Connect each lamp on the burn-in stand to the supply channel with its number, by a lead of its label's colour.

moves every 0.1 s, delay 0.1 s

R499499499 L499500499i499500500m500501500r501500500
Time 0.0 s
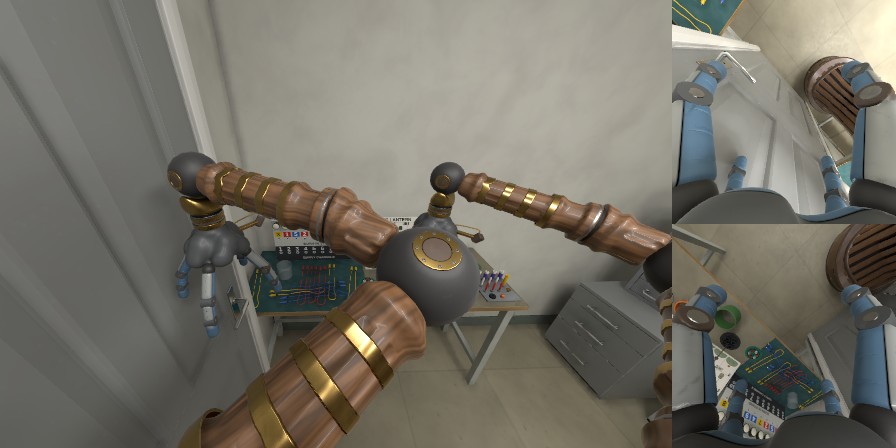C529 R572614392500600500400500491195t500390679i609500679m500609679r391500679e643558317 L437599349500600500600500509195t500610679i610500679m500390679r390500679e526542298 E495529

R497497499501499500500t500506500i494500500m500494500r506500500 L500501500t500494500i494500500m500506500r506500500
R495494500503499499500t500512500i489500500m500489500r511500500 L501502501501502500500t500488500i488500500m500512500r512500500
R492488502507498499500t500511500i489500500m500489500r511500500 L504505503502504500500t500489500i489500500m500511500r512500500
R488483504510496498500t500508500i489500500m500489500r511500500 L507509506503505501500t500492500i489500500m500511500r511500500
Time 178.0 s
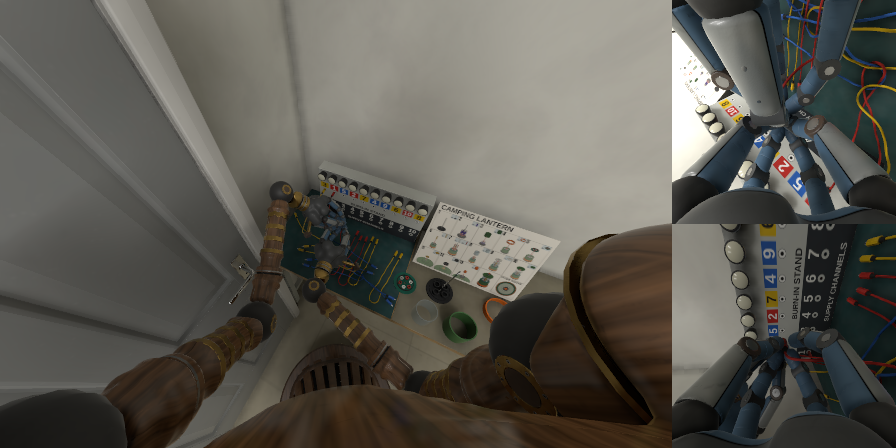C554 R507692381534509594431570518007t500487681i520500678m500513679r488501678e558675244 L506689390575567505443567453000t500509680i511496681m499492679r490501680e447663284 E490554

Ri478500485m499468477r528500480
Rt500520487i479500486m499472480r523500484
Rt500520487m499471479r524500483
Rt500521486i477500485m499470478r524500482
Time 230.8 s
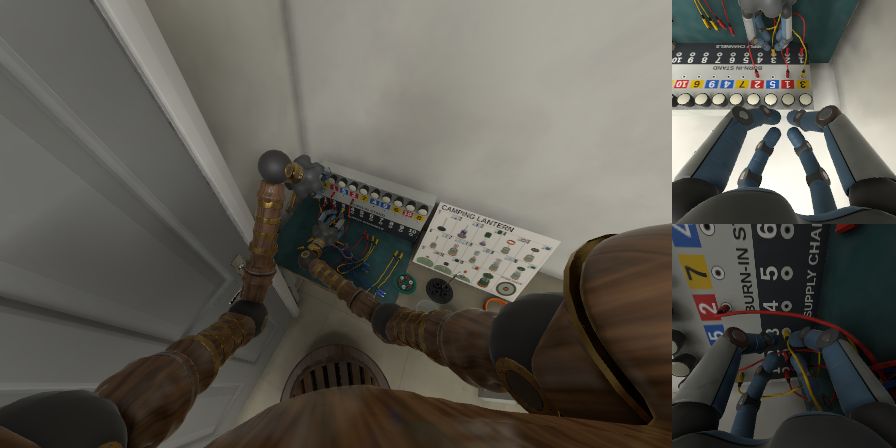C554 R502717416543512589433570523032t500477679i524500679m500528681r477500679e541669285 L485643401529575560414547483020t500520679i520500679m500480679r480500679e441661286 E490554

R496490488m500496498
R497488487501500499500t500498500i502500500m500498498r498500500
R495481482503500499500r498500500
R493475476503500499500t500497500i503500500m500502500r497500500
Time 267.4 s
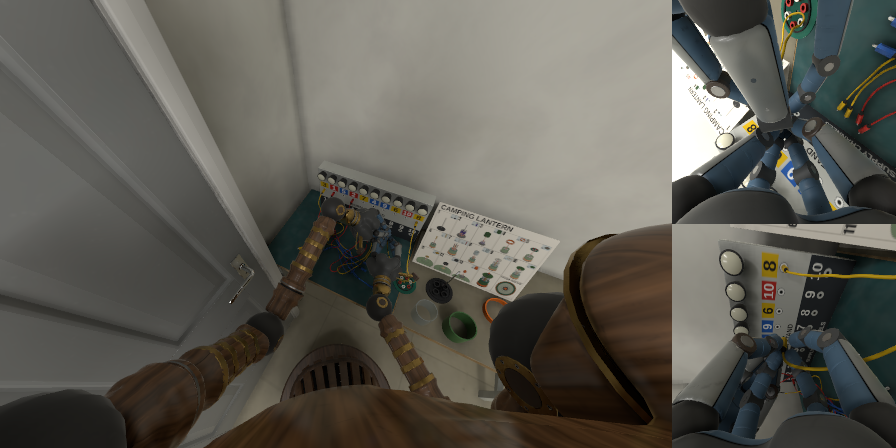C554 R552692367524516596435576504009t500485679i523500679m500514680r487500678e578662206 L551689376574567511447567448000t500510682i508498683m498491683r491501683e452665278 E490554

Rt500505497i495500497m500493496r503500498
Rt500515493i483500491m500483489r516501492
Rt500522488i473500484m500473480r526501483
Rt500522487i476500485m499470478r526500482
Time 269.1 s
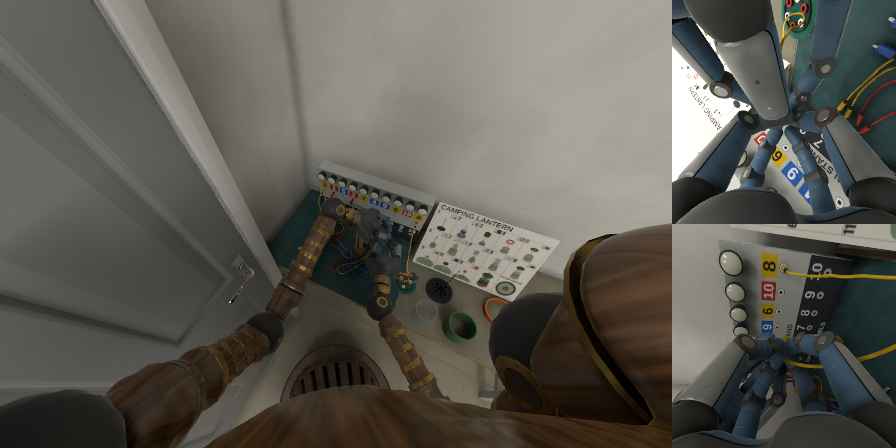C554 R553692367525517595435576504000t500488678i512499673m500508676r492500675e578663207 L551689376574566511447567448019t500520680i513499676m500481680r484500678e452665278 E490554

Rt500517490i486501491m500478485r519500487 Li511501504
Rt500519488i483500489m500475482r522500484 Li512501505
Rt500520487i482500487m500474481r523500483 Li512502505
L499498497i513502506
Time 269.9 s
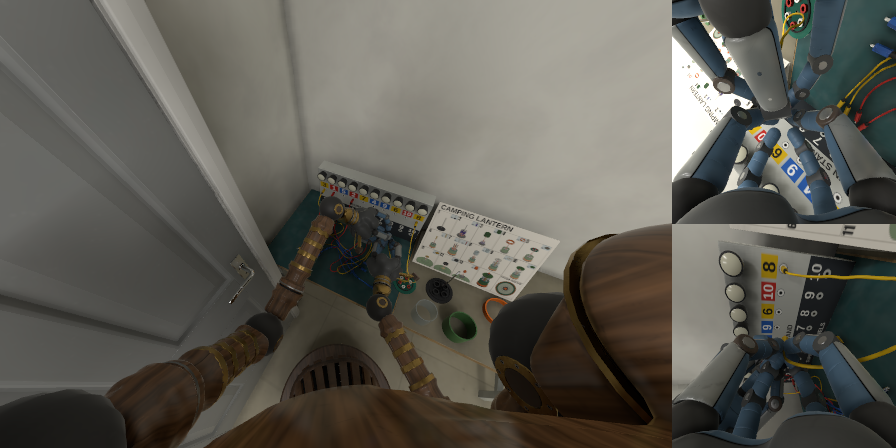C554 R553692367525517595435576504000t500488678i512499673m500508676r493501675e578662206 L549687376574566511447567448022t500521679i523498680m500479679r479500679e451665277 E490554

Rt500515491i488501493m500480487r516499489 L482483500504501507500i499501500
R499502498t500514491i490501493m500482488r514499490 L482483502507502510500i492499497
R499508498501502501500 L482484504508502513500i491499497
R498515500502505502500 L483484504509502515500t500499500i493499498r501500500
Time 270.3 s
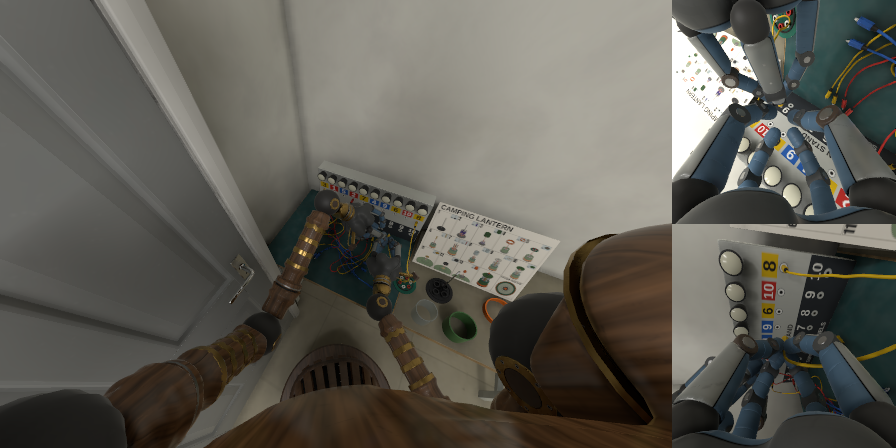C554 R553693367525516596435576504000t500488678i513499674m500508676r493501675e578663207 L541681376567573514440565453021t500521679i526501681m500480679r480500679e450665278 E490554

R498522502503508502500 L483484504509502515500
R499528507503509503500t500515491i487501492m499480487r516499489 L483485504509502514500
R499532513503509503500 L484486504508502513500
R501531520502508503500t500518489i485500490m499477484r519500487 L488489502507502511500
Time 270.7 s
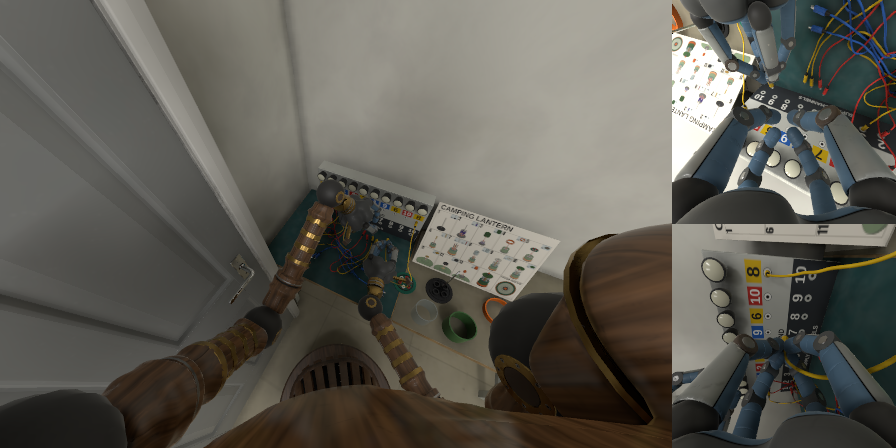C554 R553702369534514593433573514000t500488678i513500674m501508676r493500675e573666213 L533675378551583524426556463020t500520679i520500679m500480679r481500679e451663282 E490554

R503527526501506502500t500520487i482500488m499475481r521500484 L491492501505501508500
R506521529501504501500i481501487m499473480r523500483 L494495500503500505500
R508516528500502501500t500518488i484501489m499476483r520499486
R509511525500501501500t500514491i489501493m499482488r514500490
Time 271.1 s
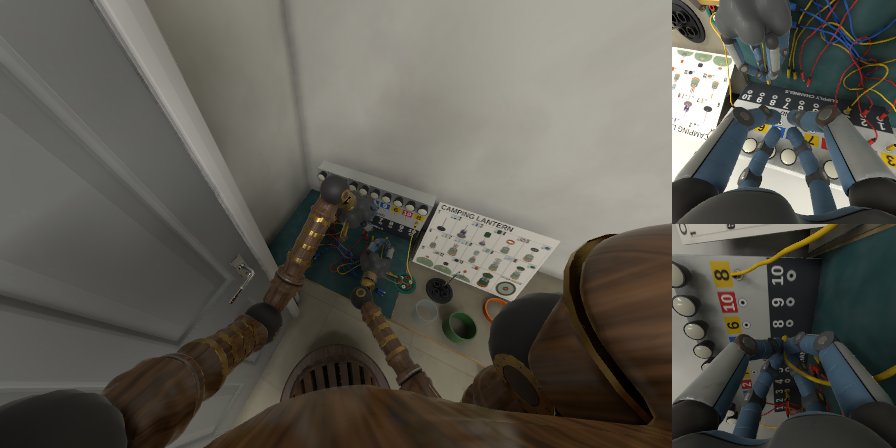C554 R555714380543511590433571523000t500488678i513499673m501508676r493500675e567672228 L529672379540587529418548469020t500520679i520500679m500480679r481500679e451662283 E490554

R510507521
R507504515
R505502509
R502500505
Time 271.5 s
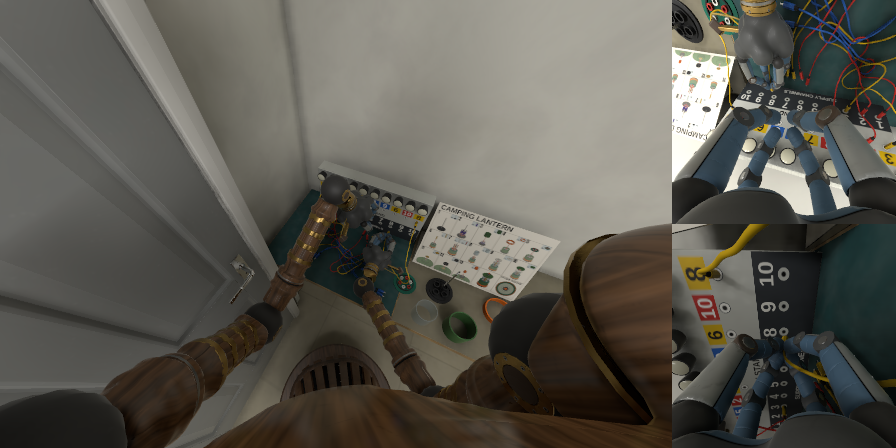C554 R559719390543511589433570524000t500488678i513500674m501508676r493501675e564674236 L529672379540587529418548469020t500520679i520500679m500480679r481500679e451662283 E490554

hold
hold
hold
R500498503
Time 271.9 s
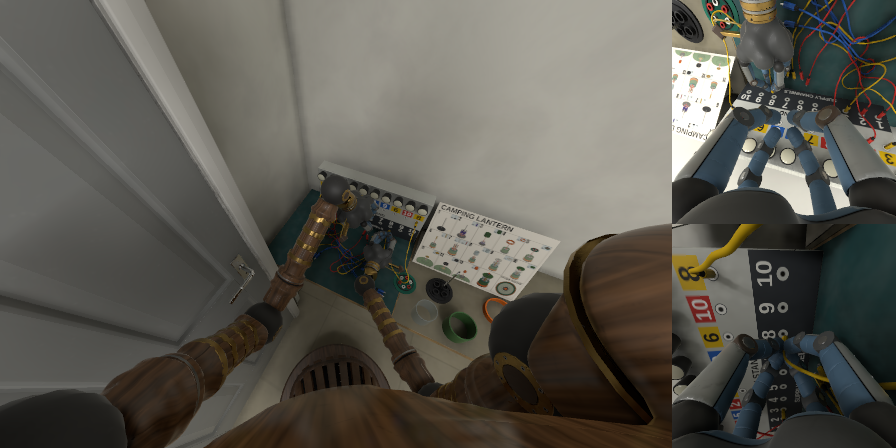C554 R560719391543512589433570523000t500488678i513500674m501508676r493501675e564674237 L529672379540587529418548469020t500520679i520500679m500480679r481500679e451662283 E490554

R501497507
R501497508
R502498507
R503500506
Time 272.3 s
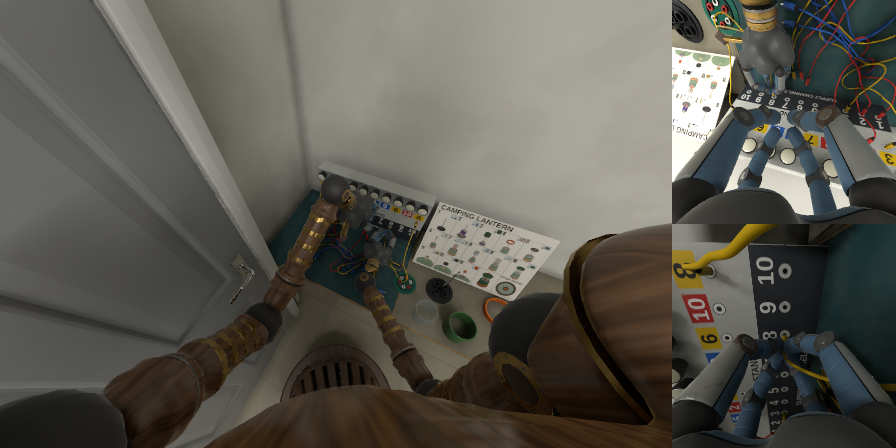C554 R560718395543512589433570523000t500488678i513500674m501508676r493501675e564674239 L529672379540587529418548469020t500520679i520500679m500480679r481500679e451662283 E490554

R504502505
R505501506t500516490i486500491m499479485r517499488
R506500508t500518489i483500489m499476483r520499486
R507500509t500520487i481500487m499473480r522499483
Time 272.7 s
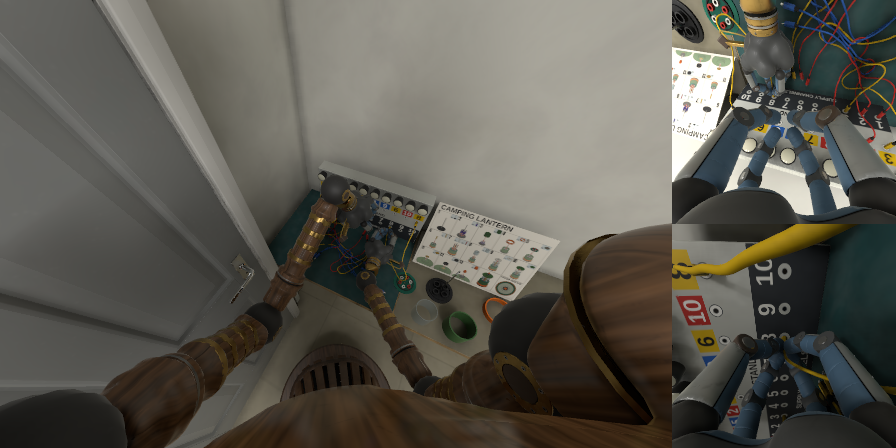C554 R561719397543511590433570523000t500488678i513500673m501508676r493501675e563674242 L529671380540587530418548469020t500520679i520500679m500480679r481500679e451662284 E490554

R508499510m499473481
R508499510t500518488i483500489m499476483r520500486
Rt500514491i488500493m499481488r515500490
Rt500511494i493500496m499486492r509500494
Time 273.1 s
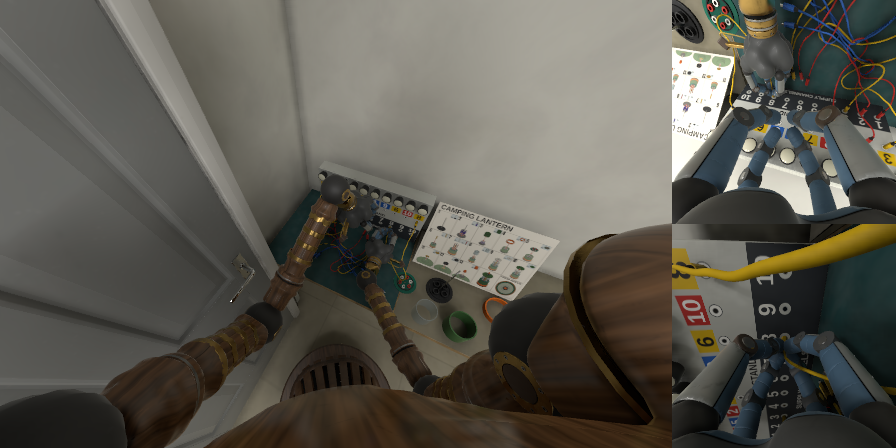C554 R562719398543512590433570523000t500488677i513500673m501508676r493500674e564675242 L529671380540587530418548469020t500520679i520500679m500480679r481500679e452662285 E490554

Rt500510495i494500497m499487493r508500495
R506498507t500506497i499500500m499492496r503499498
R503498504t500504498i502500501m499496498r500499500
R500499500
R499499499i501500501
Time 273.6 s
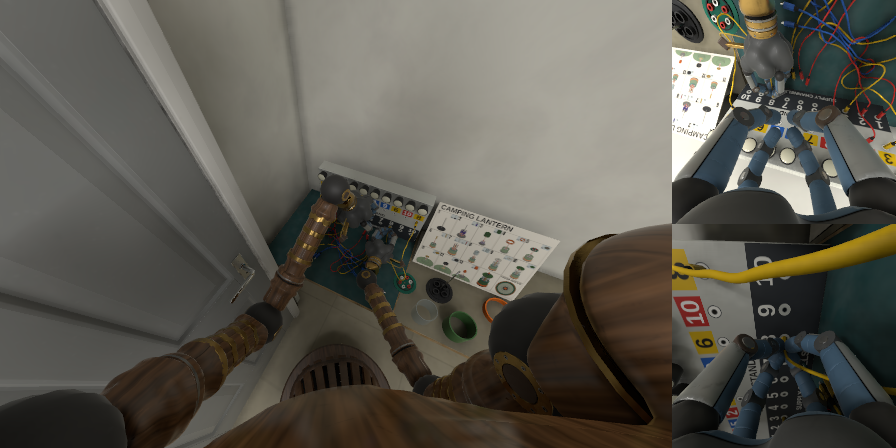C554 R562719398543512589433570523001t500488678i515500675m501509677r492500675e563675242 L529672380540587529418548469020t500520679i520500679m500480679r481500679e451662284 E490554

R499499499m499495498
Rt500500499i502500501m499499499r497500501
R500498499t500494501i504500503m499507501r491500503
Rt500490501i506500503m499512501r487500503
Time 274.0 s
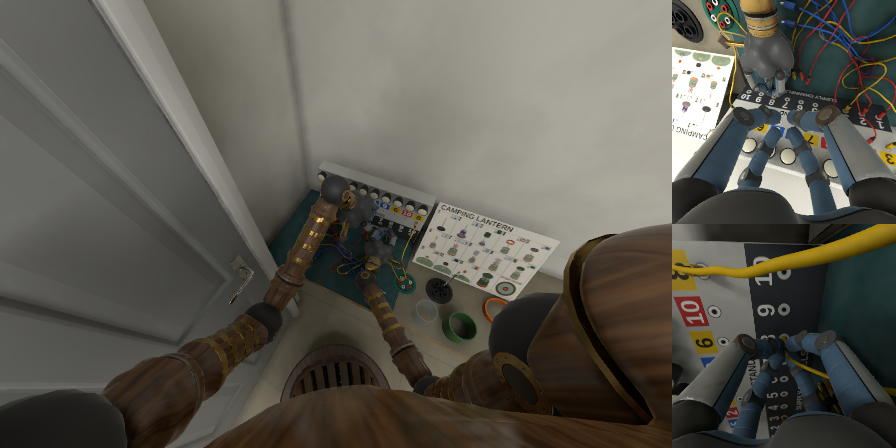C554 R561719396543512589433570523003t500488678i517500676m501510677r491500675e563674241 L529672379540587529418548469020t500520679i520500679m500480679r481500679e451662283 E490554

Rt500491501m499512501
Rr493500501
Rm500503501
hold
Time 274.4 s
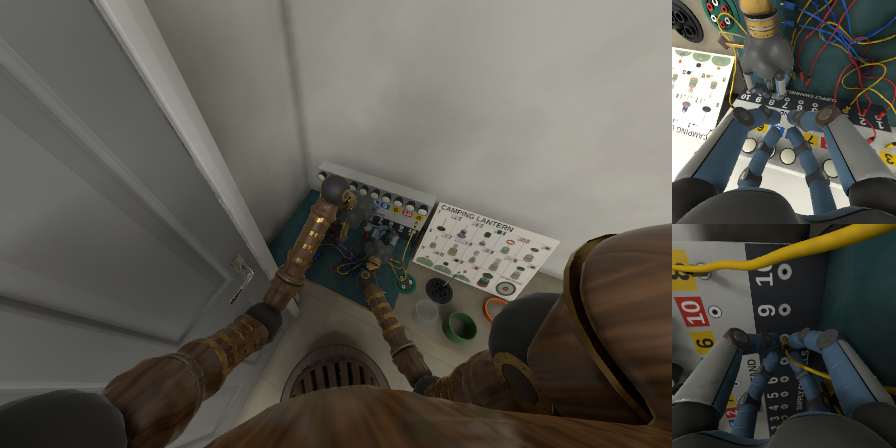C554 R561719397543512589433570523024t500478679i522500679m500522678r479500678e563674241 L529672379540587529418548469020t500520679i520500679m500480679r481500679e451662283 E490554

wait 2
R499499498
R497498495
R495497490
R492494483
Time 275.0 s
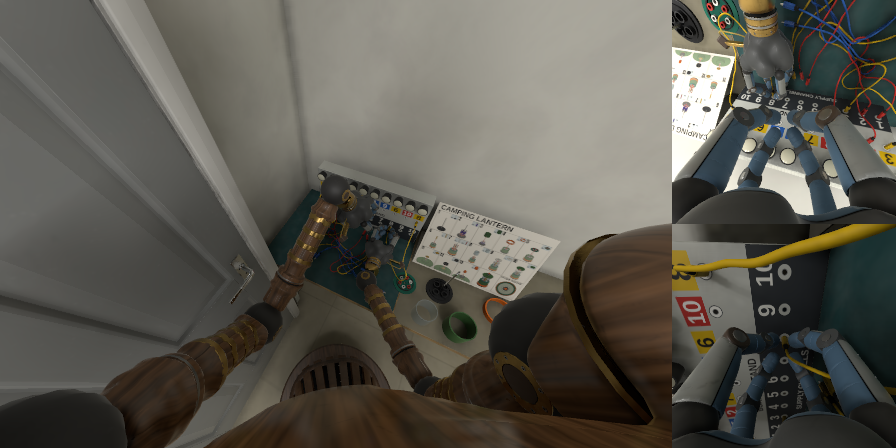C554 R561719396543512589433570523026t500477679i522500679m500523679r477500678e563674240 L529672379540587529418548469020t500520679i520500679m500480679r481500679e451662283 E490554

R490491479500500500500
R490490481
R491490485t500498500i502500500m500501500r499500500
R495491488
